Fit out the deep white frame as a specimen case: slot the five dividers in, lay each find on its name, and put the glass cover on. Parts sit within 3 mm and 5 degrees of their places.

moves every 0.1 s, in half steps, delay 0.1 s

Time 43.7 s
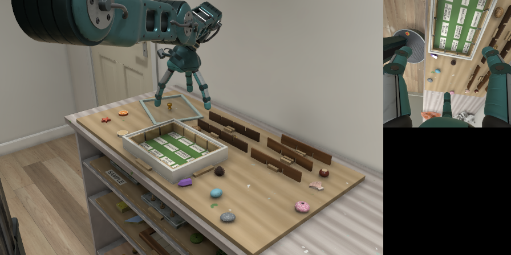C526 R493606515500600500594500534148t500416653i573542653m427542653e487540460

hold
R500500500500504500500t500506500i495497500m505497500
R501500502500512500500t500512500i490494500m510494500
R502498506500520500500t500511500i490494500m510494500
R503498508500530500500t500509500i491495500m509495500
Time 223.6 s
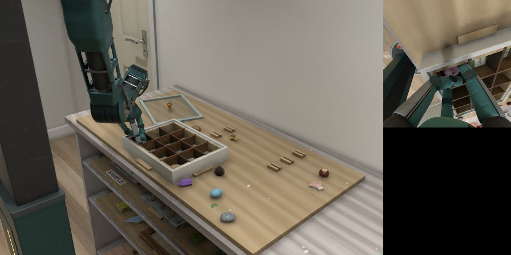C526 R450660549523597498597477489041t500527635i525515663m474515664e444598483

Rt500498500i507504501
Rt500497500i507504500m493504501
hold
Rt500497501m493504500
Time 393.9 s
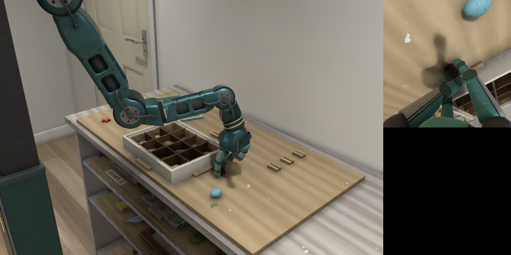C526 R524662504479597510412477541040t500534637i522513663m478513662e455605495

R500500500i494497499
Ri492495498m507496499
Ri491495498m508495498
Ri490494497m510494498
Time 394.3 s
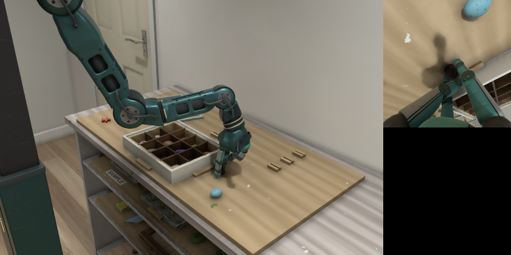C526 R524662504479597510412477541040t500535635i521512663m478513663e455605495

Ri489493497m513493497
Rt500499500
Ri494497499m508495498
hold
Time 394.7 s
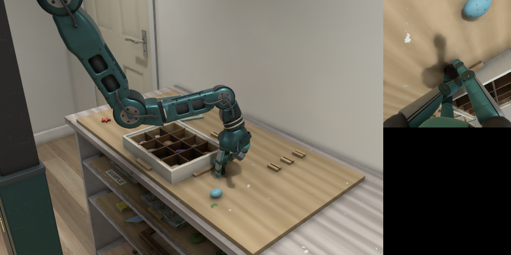C526 R524662504479597510412477541039t500535635i521512663m478512663e455605495

Ri493496498
Rt500499500i492495498m506496499
hold
Ri496497499m505497499
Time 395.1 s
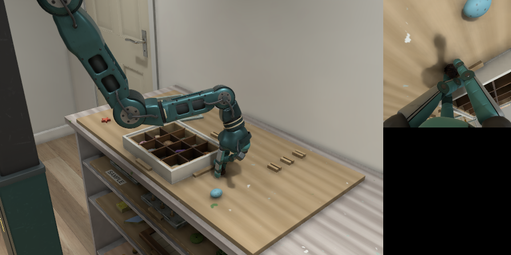C526 R524662504479597510412477541039t500534635i521512663m478513663e455605495

Rt500499500
hold
hold
R500498500
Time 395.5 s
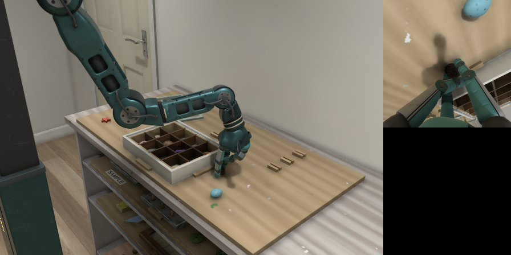C526 R524662504479597510412477541038t500533635i523513663m480511663e455605495

R500496500
R500494500
R500492500
R500486500
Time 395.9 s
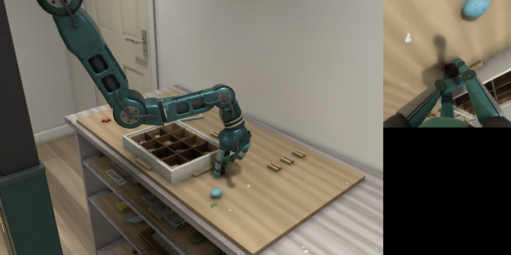C526 R524661504479597510412477541038t500532635i523514663m481511663e455605495

R500480500
R500470500
R498458501
R490438510498496501500
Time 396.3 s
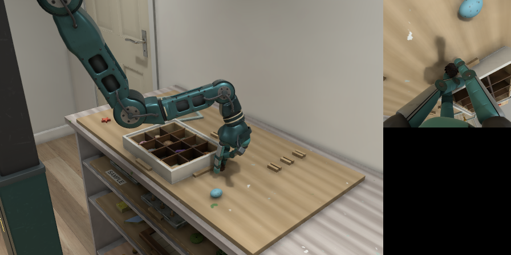C526 R524657504480597510412477541038t500532635i523514663m481511663e455605495

R473428521498488501500
R448450538500478500500
R428482551501472502500
R423500554501470502500
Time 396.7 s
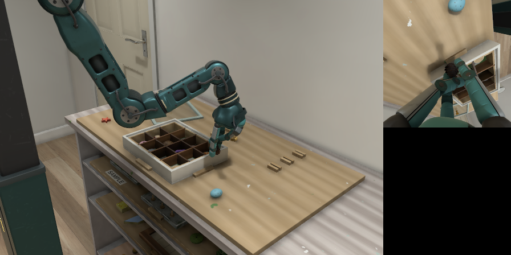C526 R518644509479598508408478533038t500532635i523514663m481511663e453606496

R432504549500472500500
R450504534500480500500
R470504520501488502500
R488502508
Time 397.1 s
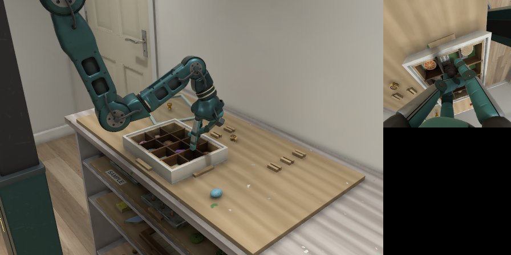C526 R503644519479598503403478515038t500532635i523514663m481511663e442609497

R499500503501498502500
hold
R500500500
hold
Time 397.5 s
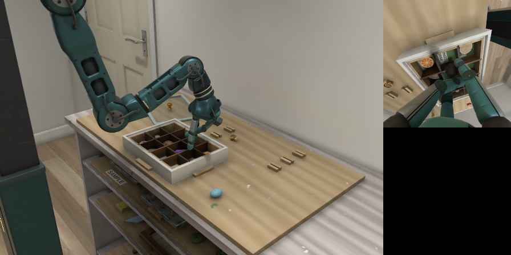C526 R502644520477597503403477512038t500532635i524514663m481511663e441609497

hold
R500514500t500498500m504497499
R501530502
R501546502t500498500
R500556500t500498500
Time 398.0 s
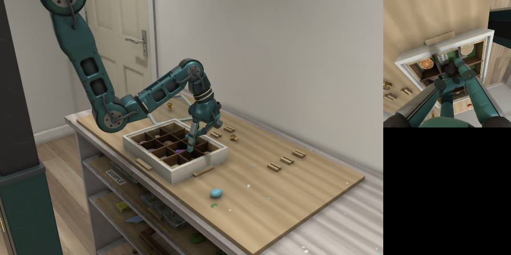C526 R502647520477597503403477512037t500531634i524514663m482511663e441610497

R499552498t500498500m502499500
R500540500t500498500
R500526500
R500516500
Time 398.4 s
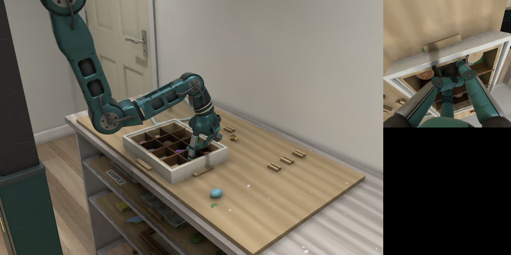C526 R502658520477597503403477512036t500529634i524514663m480511663e438610496

R500508500t500498500m505497499
Ri495497499
Rt500498500
Rt500498500
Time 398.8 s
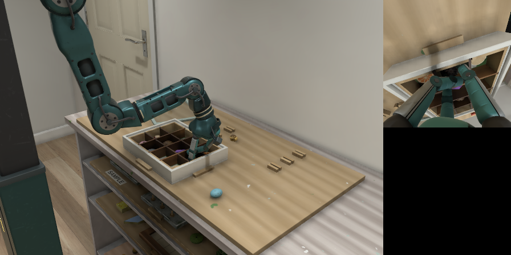C526 R502660520477597503403477512035t500527634i523513663m479512663e438610495

Rt500498500
Rt500498500
hold
hold
Rt500499498i507504501m493504501
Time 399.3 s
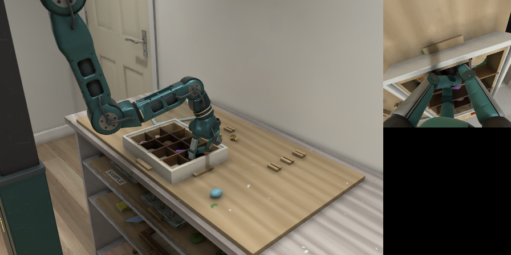C526 R502660520477597503403477512033t500524634i523513663m480512663e438610495

hold
Rt500499498i507504501
Rt500500498i507504500m493504501
Ri507504500m493504500
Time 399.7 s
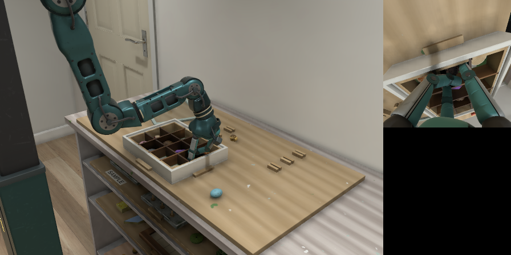C526 R502660520477597503403477512042t500524632i529517664m474515664e438610495

Rt500500498i507504500m493504500
Rt500501497i503502500
Rt500501498m495503500
Rt500500499m496502500
Rt500499500m497502500
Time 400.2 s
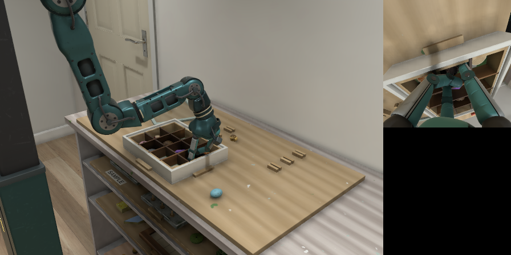C526 R502660520477597503403477512044t500525628i529517664m472516664e438610495

Ri503502500
hold
Rt500500499i502501500m497502500
R502496499
R502492499m497502500
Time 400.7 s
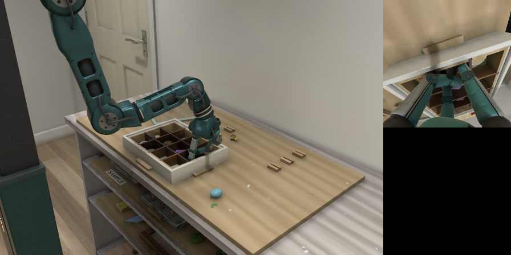C526 R502660520477597503403477512041t500524628i528516664m474515664e438610495

R503486501t500501499i502501500m497502500
R500482500t500501498m497502500
R500478500m498501500
R500474500t500501498i502501500
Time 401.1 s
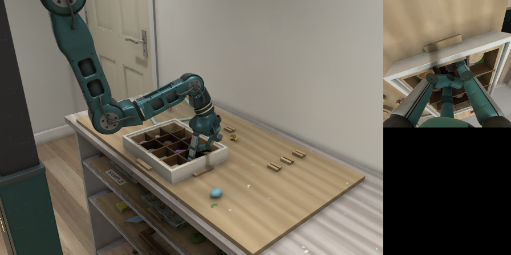C526 R502657520478597503403477512039t500525626i527516664m477514664e438610496

R500470500t500501498m498501500
R500472500t500501498
R500484500t500501498i502501500m498501500
Rt500501497m498501500
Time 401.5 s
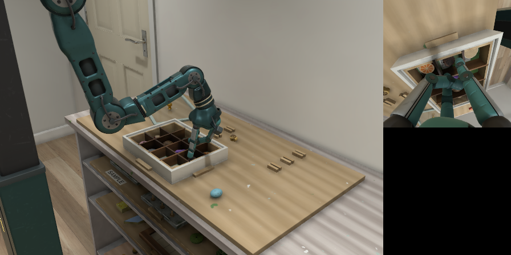C526 R502651520478597503403477512036t500526623i525515664m480512663e439610496

Rt500501496i502501500
Rt500502495i502501500m498501500
R500498500t500502486i507504501m493504501
R500486500
